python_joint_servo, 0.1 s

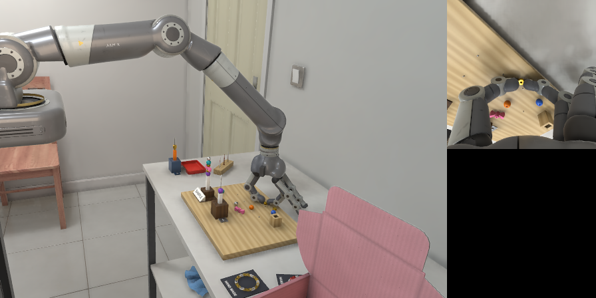R joints 2 75 -12 60 1 52 21, 752 -115 24, 2 -3 -100, 63 -78 4, 7, tips 0 -17 158, 30 121 160, 0 13 160, -30 124 157. Torso joints 852. Base. Camera 148 -997 602, 41 84 -35, 90 -42 5
arm.servo_j([0.043, 1.307, -0.215, 1.044, 0.012, 0.914, 0.375])
arm.gripper.move(0.007)
arm.move_thumb(0.000, -0.017, 0.158)
arm.move_index(0.030, 0.121, 0.160)
arm.move_middle(0.000, 0.013, 0.160)
arm.move_ring(-0.030, 0.124, 0.157)
torso.move(0.852)
base.move(0.000, 0.000, 0.000)

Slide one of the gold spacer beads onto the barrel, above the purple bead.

arm.gripper.move(0.005)
arm.move_thumb(0.000, -0.016, 0.158)
arm.move_index(0.030, 0.124, 0.158)
arm.move_middle(0.000, 0.011, 0.158)
arm.move_ring(-0.030, 0.122, 0.159)
